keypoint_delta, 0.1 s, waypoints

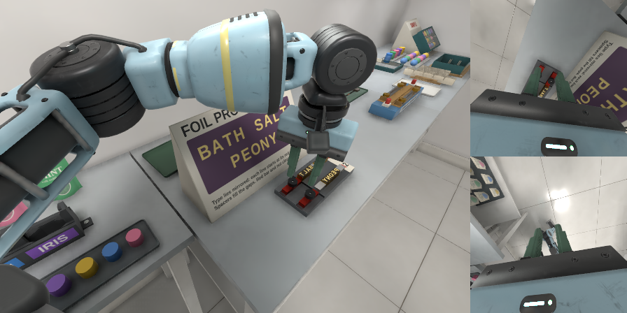R 437 258 -14, -2 100 1, 63 1 -77, 26. L 128 292 292, -1 100 0, -84 -1 54, 30. Base. Head 21 40. Camera 1242, 0 65 76, 100 0 0

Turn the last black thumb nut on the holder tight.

done
